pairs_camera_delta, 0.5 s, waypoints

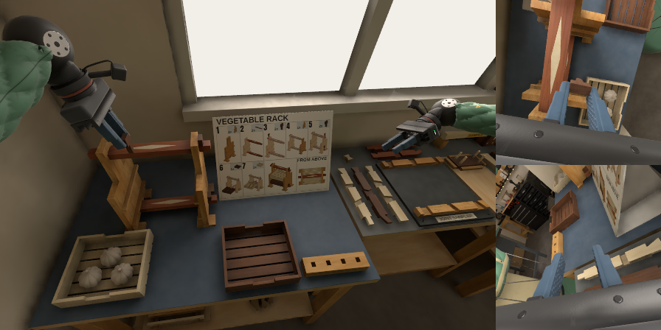R 470 -56 762, -83 55 4, -14 -27 95, 40. L -291 -60 533, 23 64 73, 9 73 -67, 25. Camera 711, 2 -69 -72

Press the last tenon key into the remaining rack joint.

R: position x=+0 y=+0 z=+0 rotation rx=+0.0 ry=-0.1 rz=+0.0 | L: position x=-100 y=-20 z=+19 rotation rx=-0.7 ry=-1.7 rz=-1.8 grip=-25
